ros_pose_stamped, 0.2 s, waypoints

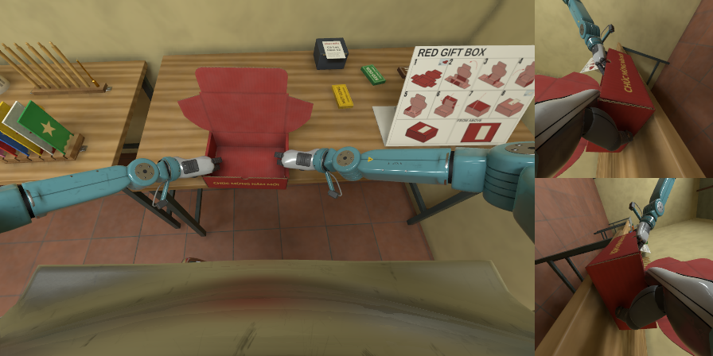R 486 -69 35, 55 15 -82, 7 97 23, 4, tips 14 42 121, 21 60 124, 4 62 126. L 471 177 26, 54 -9 -84, -16 97 -20, 4, tips 11 -38 123, 20 -55 123, 4 -60 125. Base. Head -1 62. Camera 109 0 634, 47 -1 -88, -1 -100 0
right_pose: {position: {x: 0.4865, y: -0.0691, z: 0.0353}, orientation: {x: 0.067, y: 0.952, z: 0.100, w: 0.283}}
right_gripper: {position: 0.0040}
right_thumb: {thumb_x: 0.0142, thumb_y: 0.0419, thumb_z: 0.1210}
right_index: {index_x: 0.0214, index_y: 0.0595, index_z: 0.1240}
right_middle: {middle_x: 0.0039, middle_y: 0.0622, middle_z: 0.1255}
left_pose: {position: {x: 0.4713, y: 0.1767, z: 0.0265}, orientation: {x: -0.104, y: 0.953, z: -0.075, w: 0.276}}
left_gripper: {position: 0.0043}
left_thumb: {thumb_x: 0.0114, thumb_y: -0.0382, thumb_z: 0.1232}
left_index: {index_x: 0.0199, index_y: -0.0553, index_z: 0.1228}
left_middle: {middle_x: 0.0037, middle_y: -0.0597, middle_z: 0.1252}
base: {forward: 0.0000, left: 0.0000, turn_left: 0.000}
head: {pan: -0.011, tilt: 1.087}

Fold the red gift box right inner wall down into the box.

right_pose: {position: {x: 0.5195, y: -0.0770, z: 0.0352}, orientation: {x: 0.051, y: 0.952, z: 0.107, w: 0.281}}
right_gripper: {position: 0.0000}
right_thumb: {thumb_x: 0.0178, thumb_y: 0.0579, thumb_z: 0.1137}
right_index: {index_x: 0.0203, index_y: 0.0486, index_z: 0.1195}
right_middle: {middle_x: 0.0043, middle_y: 0.0520, middle_z: 0.1210}
left_pose: {position: {x: 0.4958, y: 0.1652, z: 0.0270}, orientation: {x: -0.122, y: 0.951, z: -0.069, w: 0.277}}
left_gripper: {position: 0.0000}
left_thumb: {thumb_x: 0.0192, thumb_y: -0.0623, thumb_z: 0.1129}
left_index: {index_x: 0.0198, index_y: -0.0468, index_z: 0.1193}
left_middle: {middle_x: 0.0042, middle_y: -0.0499, middle_z: 0.1209}
base: {forward: -0.0001, left: -0.0001, turn_left: 0.000}
head: {pan: -0.008, tilt: 1.086}
